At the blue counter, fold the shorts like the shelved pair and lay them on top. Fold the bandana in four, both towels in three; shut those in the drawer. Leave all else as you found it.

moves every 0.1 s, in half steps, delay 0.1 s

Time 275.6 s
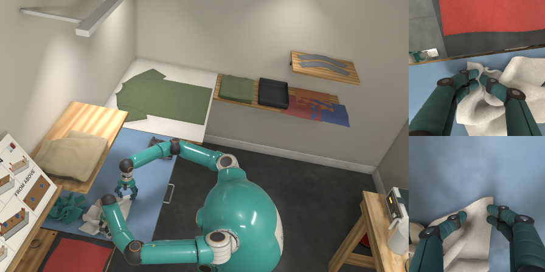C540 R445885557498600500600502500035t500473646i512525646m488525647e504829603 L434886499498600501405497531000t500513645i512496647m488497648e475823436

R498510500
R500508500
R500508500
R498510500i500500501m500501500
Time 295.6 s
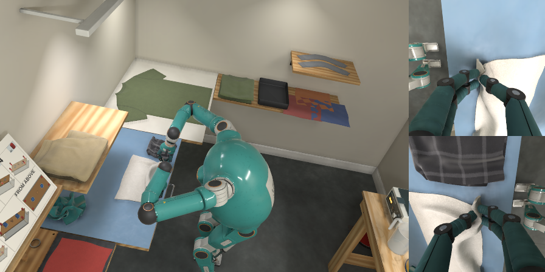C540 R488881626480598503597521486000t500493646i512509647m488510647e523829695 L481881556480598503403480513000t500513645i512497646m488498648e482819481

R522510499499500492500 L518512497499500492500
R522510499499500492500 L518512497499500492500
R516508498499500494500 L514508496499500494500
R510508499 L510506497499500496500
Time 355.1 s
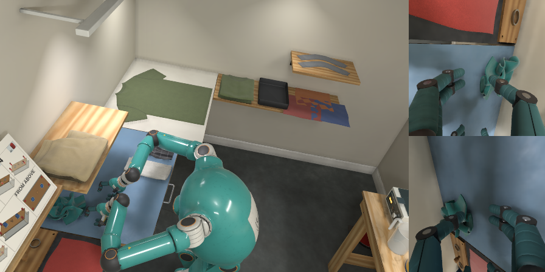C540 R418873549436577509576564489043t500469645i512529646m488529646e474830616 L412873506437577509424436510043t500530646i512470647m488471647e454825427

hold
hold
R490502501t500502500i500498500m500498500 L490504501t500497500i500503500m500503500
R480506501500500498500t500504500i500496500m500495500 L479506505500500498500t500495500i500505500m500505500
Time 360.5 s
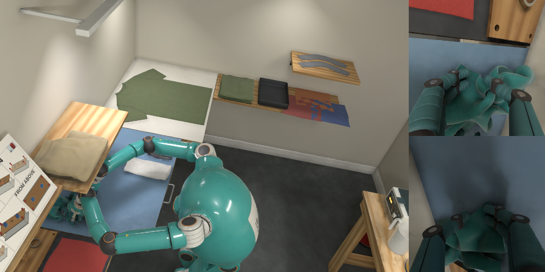C540 R390884556457590508588544484024t500478646i512520646m488520646e469830603 L383885512456589504411455509025t500522646i512480646m488480646e449828447

R538506525500506498500 L535504493499494496500
R540504527499508496500i500505501m500506501 L537504493499494496500
R542506528499508496500m500506501 L537504493500492498500i500496501m500495501
R542506528501508496500m500506501 L539504492500492498500i500496501
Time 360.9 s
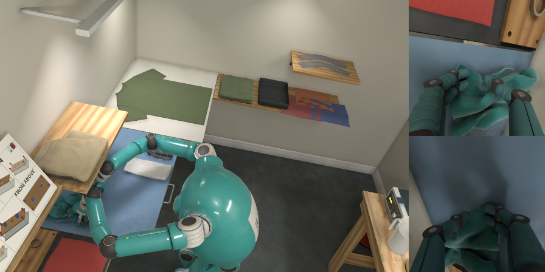C540 R398884561458590509588543479025t500478646i512520646m488520647e472831611 L390885510457590502410457504025t500522646i512480646m488480646e449828443

R544504528501508496500m500506501 L539504492499492496500
R545504530499508496500 L539504490499492496500
R545504530499508496500 L541504492499492496500
R545504530499508496500 L541504492499492496500
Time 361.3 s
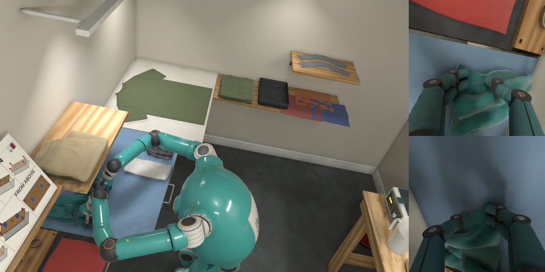C540 R407884566460591511587542474026t500478646i512522646m488521647e476831619 L398885508458591500409458499026t500522646i512479646m488479646e450829440

R544504528500508498500i500503501 L541504492500492498500
R544504528502508498500 L539504492500492498500
R542504528501508496500 L539504492499492496500
R542504526499508496500 L537504493499492496500i500496502
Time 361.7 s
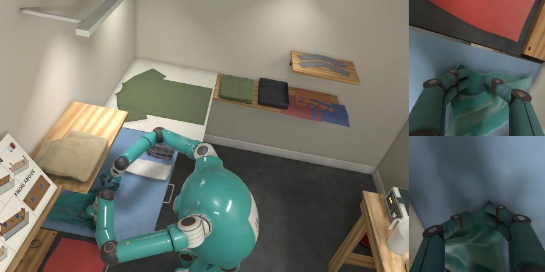C540 R417884572462591513586540469027t500478646i512522647m488522647e481831626 L407885507459591497409459493026t500522646i512479646m488479646e451829437

R539504521500508498500i500502501 L535504493500494498500m500496502
R536504513500506498500m500503501 L535504493500494498500
R533504505499506496500 L531504493500494498500i500496501
R530504500499506496500i500502501 L529504494499494496500m500496501
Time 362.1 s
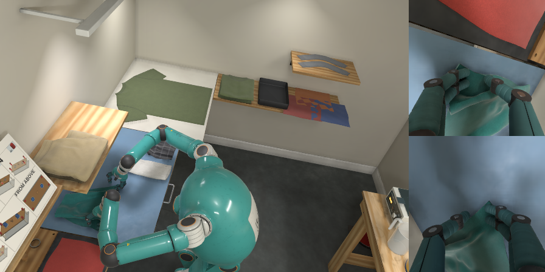C540 R426884576464592515585539464027t500478646i512522647m488522647e486830631 L416885505461592495409461488026t500522646i512479647m488479647e452830435

R526502498500506498500i500502501 L525502494499494496500
R522502499500504498500i500502501 L524502497500496498500
R518504499500504498500m500502502 L520504497500496498500
R516504500 L516504498
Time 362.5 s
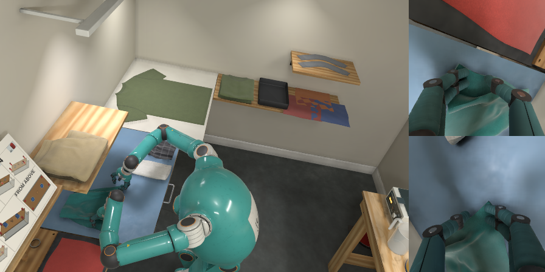C540 R430884576466593515584538461026t500478646i512522647m488522647e486831632 L420885504462592494409462485027t500522646i512478647m488478647e452830434

R512502500m500502501 L512504498i500498500
R508504501502502498500i500502500 L508504499500498500500m500497500
R504504499
hold
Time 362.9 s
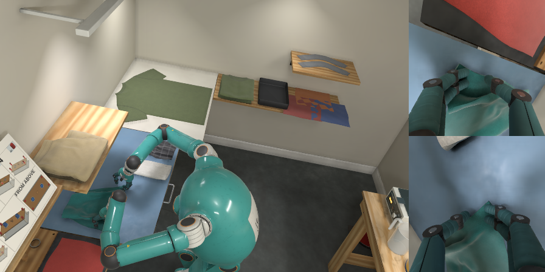C540 R433884576466593516584537460025t500478646i512521647m488520647e487831632 L423885504463593493409462484027t500522646i512478647m488479647e452831434

R502502500500500500500m500504501
hold
R500502502m500505501
R500500502t500492500i500511500m500513500 L502500500t500509500i500489500m500488500
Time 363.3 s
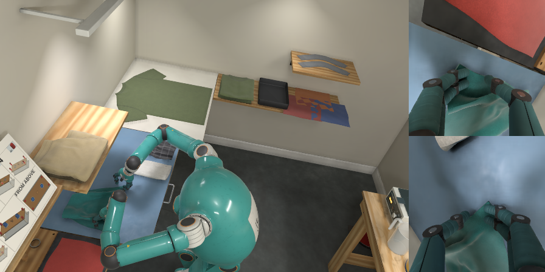C540 R433884576467593516584537459025t500478646i512521647m488520647e487831632 L423885504463593493409462483027t500522646i512478647m488478646e452831434

R502494502t500491500i500513500m500516500 L504494499i500487500m500486500
R504486499i500513500m500516500 L504488501500502498500t500507500i500487500m500486500
R506482497500498498500i500509500 L506482501i500491500m500490500
R505482493499490494500i500501500m500505500 L506482501501506496500i500497500m500495500
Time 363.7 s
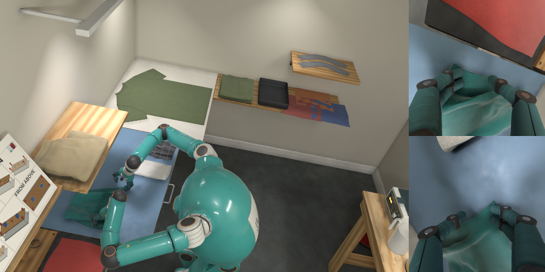C540 R434883576467593516584537459044t500471646i512531647m488532647e487830633 L424884504463593493409463484045t500530646i512468646m488468646e452830434

R503488492497482490500i500497500m500496500 L507486503501516490500i500503500m500504500
R503494492496476486500i500495500m500493500 L505492503500522484500i500505500m500506500
R505496489496474484500 L505496503500522484500i500505500m500506500
R505494489496474484500 L507496505500522484500m500504500
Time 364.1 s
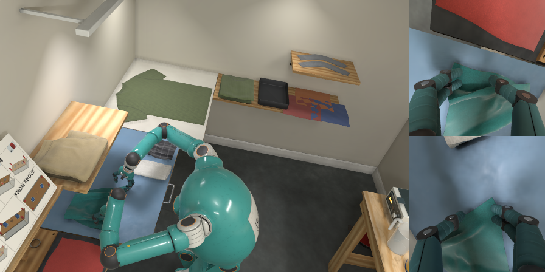C540 R435880574473596510591529472045t500469646i512531647m488532647e487828633 L425880505471596497404471495046t500531646i512468647m488468646e452828433

R504496487496476484500 L509496505500522484500
R504496487498476484500 L509496505500522484500
R504496487498474486500m500499500 L507496505500522484500
R505496489496476488500 L507496505500518486500
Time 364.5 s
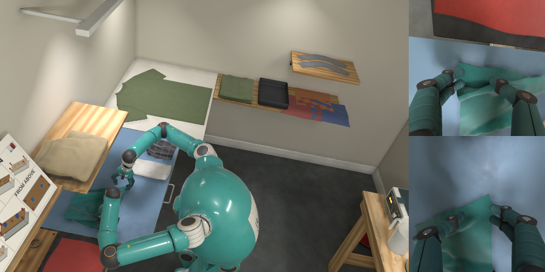C540 R436879571483598503598517489044t500469646i512530647m488530647e485827632 L427880506483599501402483512043t500531646i512470647m488470646e452827433

R503498492497482490500 L507496505500514488500
R501498496497490492500 L505498503501510492500
R502500498499496496500
hold
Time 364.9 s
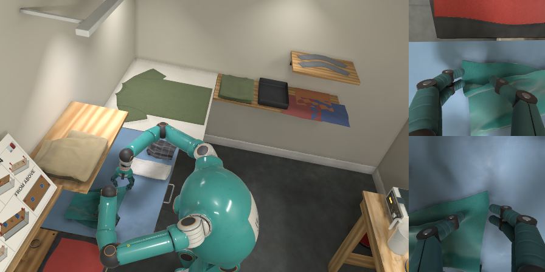C540 R437878569489599500599511500043t500469646i512530647m488530647e484826631 L429879507491600503403490521043t500531646i512470647m488470646e452827433

R500500500
hold
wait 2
R500502502
hold
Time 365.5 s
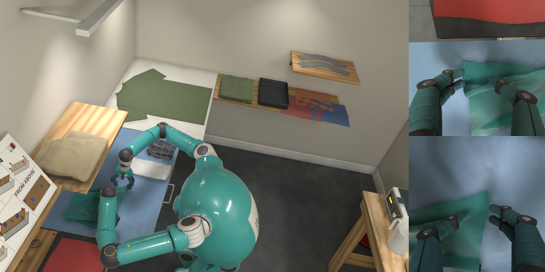C540 R437878569489599500599511500043t500469646i512530647m488530647e484826631 L429879507491600503403490521043t500531646i512470647m488470646e452827433

hold
hold
R500506502500502498500 L500506500
R501512504500506498500 L500512500498502498500
R501516504500506498500 L502516500
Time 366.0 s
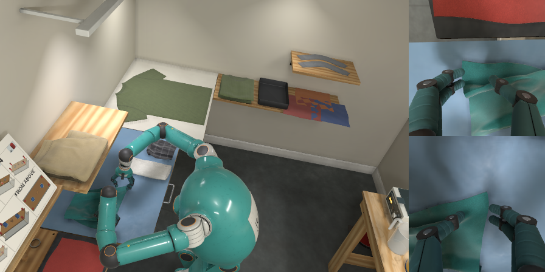C540 R437879570490600500600510499043t500469646i512530647m488530647e484827631 L429880507491600503403490521043t500531646i512470647m488470646e452827433

R501514506500506498500 L502514502500502498500
R501514506499506496500 L502514502500502498500
R501514506499506496500 L502514500499502496500
R501516504500506498500 L502516500
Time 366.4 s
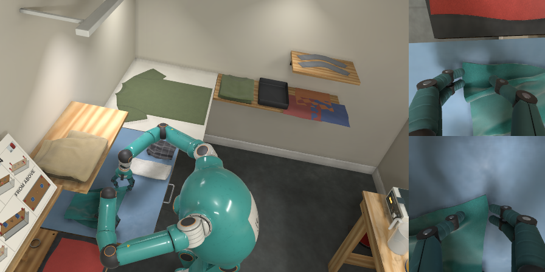C540 R437883571492600500600508494043t500469646i512530647m488530647e485828631 L429883507492600502403492523043t500531646i512470647m488470646e452828434

R501514504502506498500 L502514500498502498500
R500508502 L502508500
hold
R500500500
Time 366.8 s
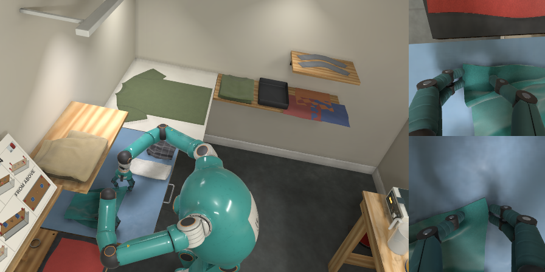C540 R437885571494600501599506491043t500469646i512530647m488530647e485829631 L429885507494600501403494524043t500531646i512470647m488470646e452830434

hold
L500502500
R500502500 L500504500
R500506500 L500506500
R500508500 L500506500
R500506500 L500506500
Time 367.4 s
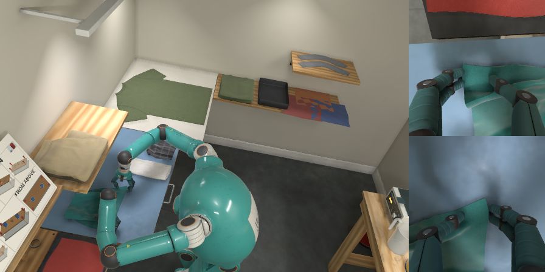C540 R437886572494600501599506491043t500469646i512530647m488530647e485830631 L430886507494600501403494524043t500531646i512470646m488470646e452830434

R500506500 L500506500
R500508500
L498506500
hold
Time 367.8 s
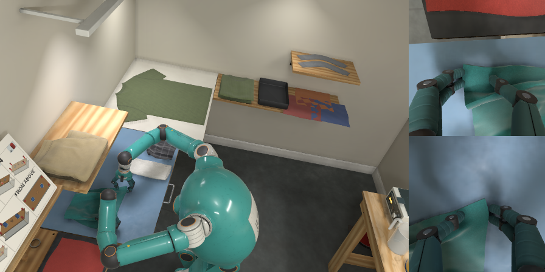C540 R438886572494600501599506491043t500469646i512530646m488529646e485830631 L430887507494600501403494524043t500531646i512471646m488471646e452830435

R498506500
Li500499501
hold
Lm500500501
Rt500505499i500496500m500496500 Lt500495500i500503501m500504501
Li500504501
Rt500505500i500496500m500495500 Lt500495500i500505500m500505500
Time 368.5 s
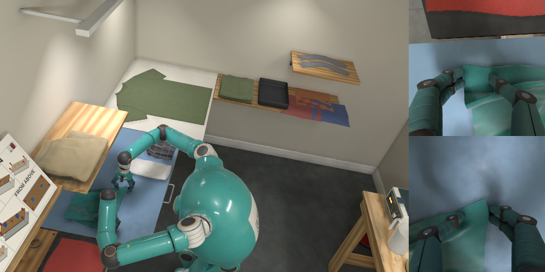C540 R438886572494600501599506491040t500471645i512529646m488529646e485830631 L430887507494600501403494524040t500528646i512471647m488472647e452830435

Rt500504500i500496500 Lt500494500i500505500m500506500
Rt500504500i500496500m500495500 Lt500495500i500505500m500506500
Rt500504500i500496500 Lt500494500i500505500m500506500
Rt500504500i500496500m500496500 Lt500494500i500504500m500506500
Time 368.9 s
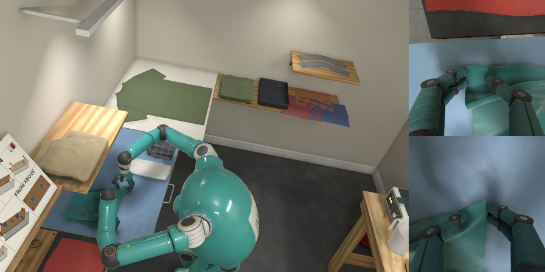C540 R437886571494600501599506491032t500476645i512524646m488526646e485830631 L430887507494600501403494524028t500522646i512477646m488478647e452830435

Rt500504500i500496500m500496500 Lt500494500i500504501m500506500
Rt500504500i500496500m500496500 Lt500494500i500504501m500505500
R500506500t500504500i500496500m500496500 L500506500t500494500i500504501m500505500
Rt500504500i500496500m500496500 Lt500494500i500505500m500505500
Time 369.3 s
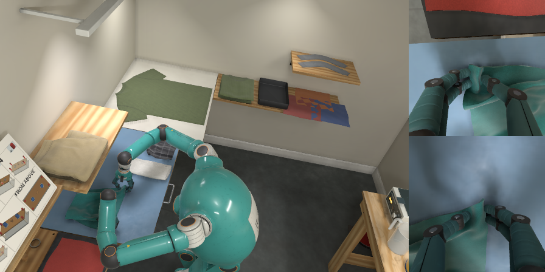C540 R437886571494600501599506491024t500480645i512520646m488522646e485830631 L430887507494600501403494524016t500516646i512482647m488484647e452830435

Rt500504500i500496500 Lt500494500i500505500m500505500
R498508500t500505500i500496500m500496500 Lt500494499i500505500m500505500
Ri500496500 Lt500493499i500504500m500506499
R500506500t500505500i500496500m500497500 Lt500493499i500505500m500506499
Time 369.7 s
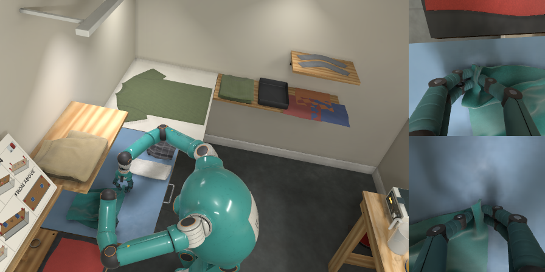C540 R437886571493600501599507491014t500485645i512515646m488519646e485830631 L430887507494600501403494524005t500510646i512487647m488489647e452831435

Rt500505500i500496501m500497501 Lt500499499i500505500m500506499
Ri500496501m500497501 Lm500507499
Rt500505500i500495500m500496500 Li500501500m500508499
Rt500501500i500494500m500495500 Lm500508499
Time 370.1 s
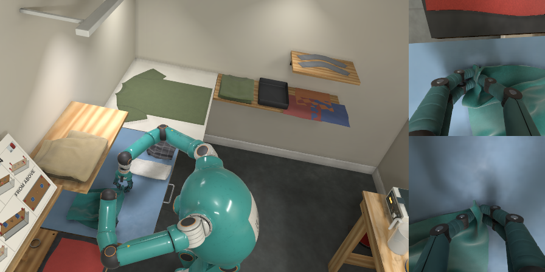C540 R437886571493600501599507491009t500488646i512513647m488516647e485830631 L430887507494600501403494524004t500511646i512489647m488491648e452830435

Ri500493500m500495500 Li500501499m500503498
Ri500493499m500495500 Lt500492497i500506498m500507497
Ri500492499m500494500 Lt500486494i500510496m500511494
R500506502i500493499m500494499 Lt500483492i500513495m500514493
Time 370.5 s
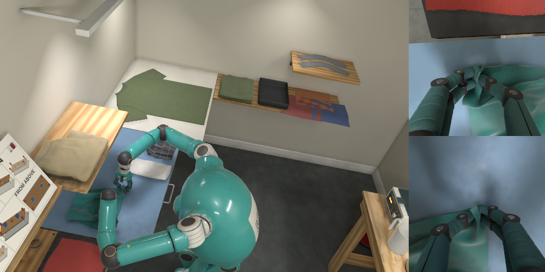C540 R437886571494600501599507491005t500488646i512509647m488512647e485830631 L430887507494600501403494524003t500511646i512489646m488492648e452831435

Ri500493499m500494499
Ri500492499m500493499
hold
R498508500m500493499
Ri500496498m500493499
R498506500t500507497i500493497m500495497
Rt500513495i500489495m500491496
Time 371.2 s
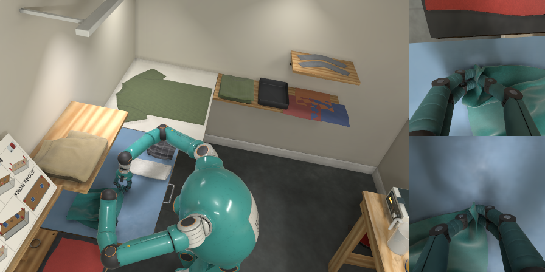C540 R438886571494600501599506491003t500486646i512505648m488507648e485830631 L430887507494600501403494524002t500510646i512490646m488493647e452831435

Rt500518492i500485493m500487493 L498508498
Rt500519492i500484493 L498506498
Rt500518492
R500506500
R500508500
hold
hold
L498508500
R500506500
hold
L498506498
hold
R498508500
hold
R500506500
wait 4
R500508500
hold
hold
R503498506498500502500 L502496498503498504500
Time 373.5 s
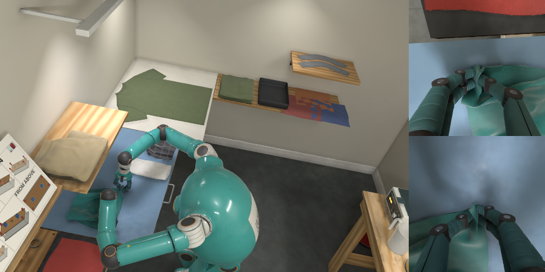C540 R437886571493600501599507491001t500487646i512504648m488506647e485830631 L430887507494600501403494524002t500510645i512490646m488492647e452831435

R508486511499500508500 L506484497503496508500
R514468514500502514500 L510466497504496514500
R518456516500502516500 L514454496505496518500
R520450513503504518500 L516450498505494518500
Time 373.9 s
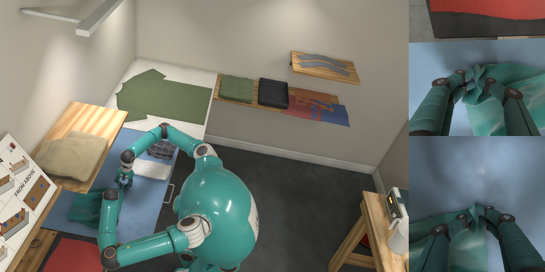C540 R439883573487599501599513491001t500487646i512504648m488506647e488828634 L431883506488599503403488522002t500510645i512491646m488493647e453829432

R518450512503504518500m500487494 L518450497504492516500
R518450510502504516500 L518450497502492516500
R519450507502504514500 L518450497502494516500
R519450507502502514500i500486493 L518450499502494514500
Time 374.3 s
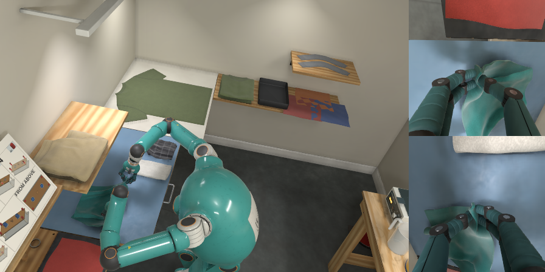C540 R443870576473596503596527488001t500487646i512503648m488506647e494821640 L434870506473596505405473516001t500510646i512491646m488493647e453823429

R517450506502502514500 L518450497502496514500
R517450506502502514500 L516450498502498514500
R517450504502500512500 L516450498502498512500
R519450503502500512500 L518452497501500510500
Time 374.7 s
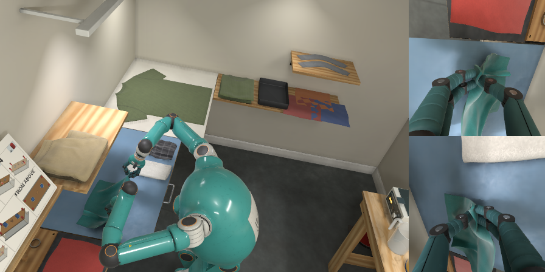C540 R447860577464593505592536487001t500487646i512503647m488506647e496817642 L438861506464593506408463513001t500510646i512491646m488493647e453818429

R518452501501500510500 L516452500501500510500e500454502
R512460500501500508500 L514460498499500510500e500452500
R508472501501500506500 L510472499499500506500e502460498
R504486501 L504488499500500502500e502482500
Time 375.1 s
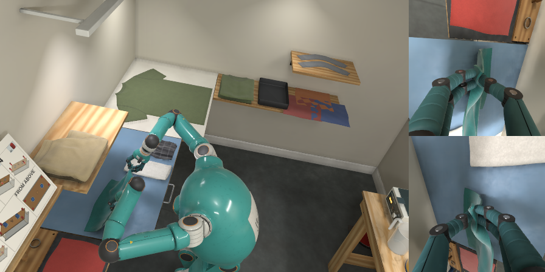C540 R450850578457590505589544488001t500486646i512503647m488506647e498811644 L441850505456590506411456512001t500510646i512491646m488493647e453810430

L502494500
R500502500
hold
hold
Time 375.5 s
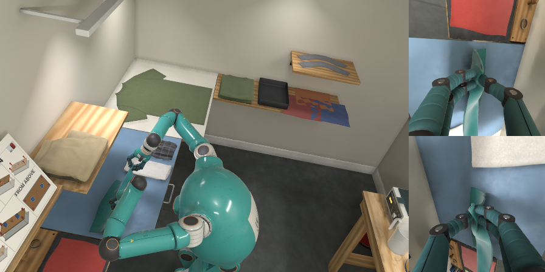C540 R451848578456590506589545488001t500486646i512503647m488506647e499810644 L442848505455589506412455512001t500510646i512491646m488493647e453807429

hold
hold
hold
hold
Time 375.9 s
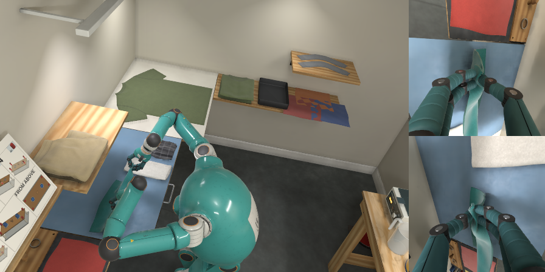C540 R451848578456590506589545488001t500486646i512503647m488506647e499810644 L442848505455589506412455512001t500510646i512491646m488493647e453807429

hold
hold
hold
hold
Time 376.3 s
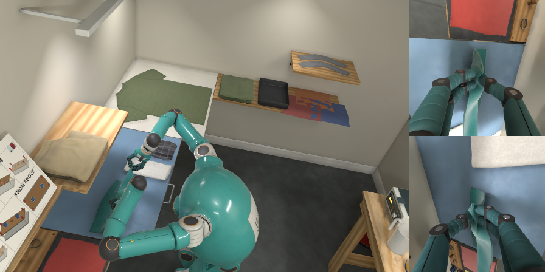C540 R451848578456590506589545488001t500486646i512503647m488506647e499810644 L442848505455589506412455512001t500510646i512491646m488493647e453807429

hold
R500510500500500498500 L500510500500500498500
R502520500499500496500 L500520500499500494500
R502530500499500492500 L500530500499500492500
R500538500499500490500 L500538502499500490500
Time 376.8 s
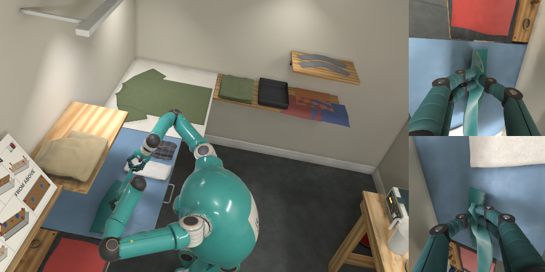C540 R451850578457590505589543488001t500486646i512503647m488506647e499811644 L442851505457590506411457512001t500510646i512491646m488493647e453809429

R500542500498500488500 L500544502498500488500
R502542500498500488500 L500544500498500488500
R502542500498500488500 L500542500498500488500
R502542498498500488500 L500540500498500488500
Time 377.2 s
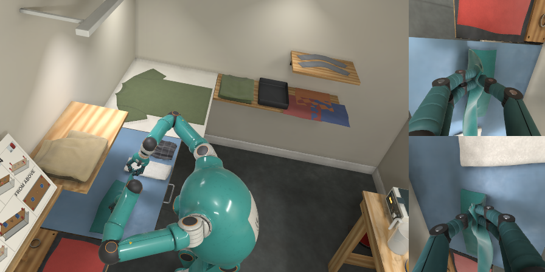C540 R451860578466594504593534487001t500487646i512503647m488506647e498817644 L442861505466594505407466513001t500510646i512491646m488493647e453815429

R500534500499500492500 L502534500499500490500
R500524500501500494500 L502524500499500492500
R502512500 L500512500
L500504500
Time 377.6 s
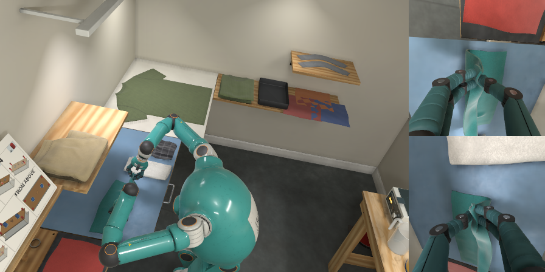C540 R451867578472596504595528487001t500487646i512503647m488506647e497819643 L442867505472596504405472513001t500510646i512491646m488493647e453818429

hold
hold
hold
B491500500
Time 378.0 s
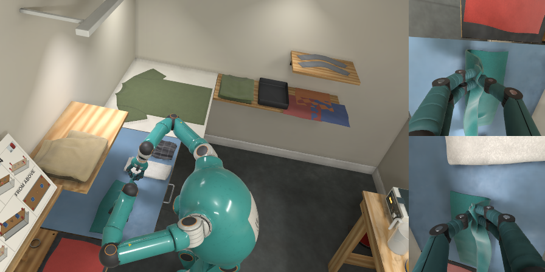C540 R452867578472596504595528487001t500487646i512503647m488506647e497819643 L442868505473596504405473513001t500510646i512491646m488493647e453819429

B477500500
R506496499 B463500500
B458499500
B462499499
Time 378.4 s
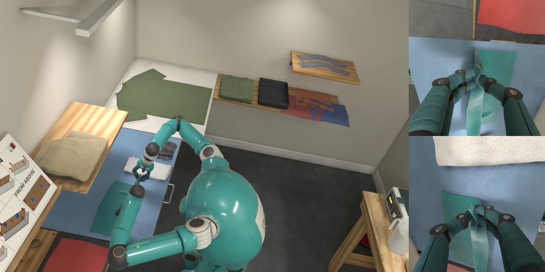C540 R465867576472596504595528487001t500487646i512503648m488506647e511819641 L456867503473596504405472513001t500510646i512491646m488493647e466819428

B477500499
hold
hold
hold
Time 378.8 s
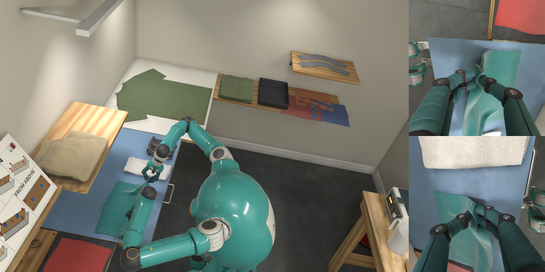C540 R471867575472596504595528487001t500487646i512503648m488506647e517819641 L462868503473596504405472513001t500510646i512491646m488493647e472819427

hold
hold
hold
hold
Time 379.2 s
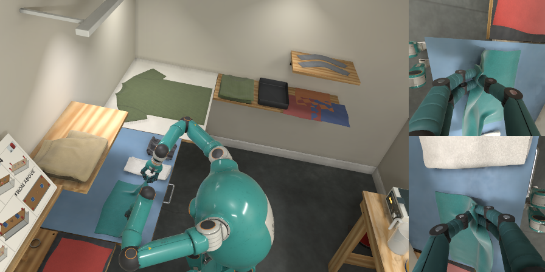C540 R471867575472596504595528487001t500487646i512503648m488506647e516819641 L462868503473596504405472513001t500510646i512491646m488493647e472819427

hold
R506504499500500498500 L506504499500500498500
R512510498 L512510496
R518516497499500496500 L518516495499500496500
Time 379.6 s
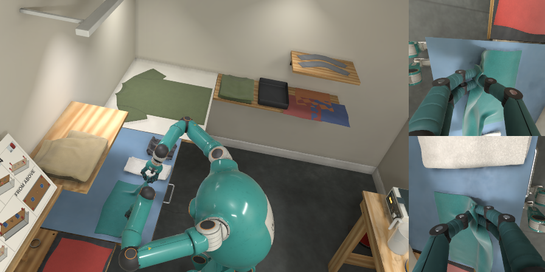C540 R472868575473596504595527487001t500487646i512503648m488506647e517820641 L463869503474596504405473513001t500510646i512491646m488493647e472819427

R522520497499500494500 L521520495499500494500
R524522497499500492500 L523522495499500494500
R524522497497500492500 L523520495499500494500
R524520497497500494500 L523520495499500494500
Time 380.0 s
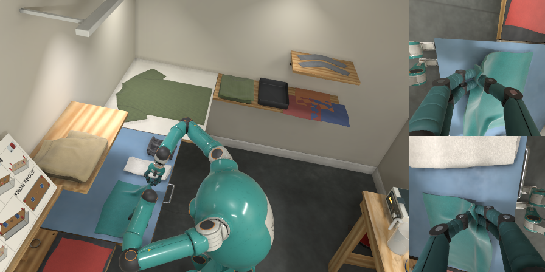C540 R476872574477597503596523487001t500487646i512503648m488506647e517821641 L467873502477597503404477513001t500510646i512491646m488493647e472821426

R524520497499500494500 L523522495499500494500
R524520497499500494500 L523522495499500494500
R524520497499500496500 L524520497499500494500
R520516499499500496500 L520516497
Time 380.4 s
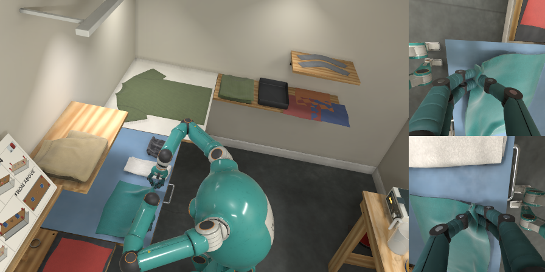C540 R482877574482598503597519486001t500487646i512503648m488506647e519824642 L473878501482598503403482514001t500510646i512491646m488493647e473825426

R514512498 L514512498500500498500
R508506499 L508506499
hold
R500500500
